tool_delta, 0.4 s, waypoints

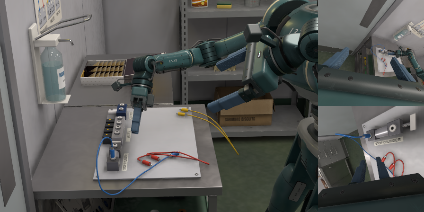R -92 672 1393, -16 80 -58, 0 59 81, 28. L 109 348 909, -75 53 40, 22 -37 90, 110. Base. Camera 795, -1 39 92, 100 3 0

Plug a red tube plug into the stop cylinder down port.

R485498509474480551500 L500500500 B500500500
